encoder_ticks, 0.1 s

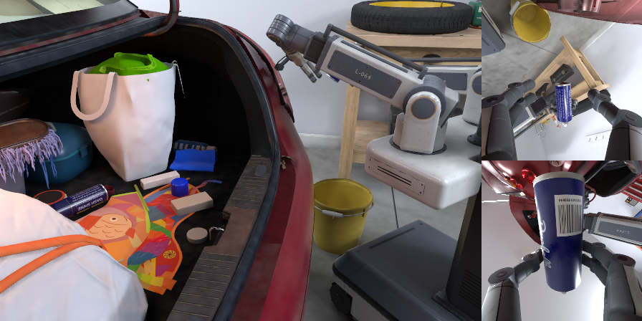R joints 2 80 64 114 -104 153, 493 29 887, -14 89 44, -94 2 -34, 49, tips 0 -32 145, 12 34 147, -12 33 146. L joints 34 111 25 57 -110 156, 475 227 877, 33 -72 -61, 88 2 47, 80, tips 0 49 145, 12 -48 147, -12 -48 147. Torso joints 357. Camera -618 1126 1193, 78 -45 -43, -51 -86 -2
2073,2956,64,3348,862,3792,49,0,-32,145,12,34,147,-12,33,146,2437,3311,25,2691,798,3821,80,0,49,145,12,-48,147,-12,-48,147,357

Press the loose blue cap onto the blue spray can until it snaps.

2071,2963,64,3305,888,3790,34,0,-3,134,12,9,140,-12,9,140,2509,3346,21,2634,788,3739,81,0,49,145,12,-49,146,-12,-50,147,357
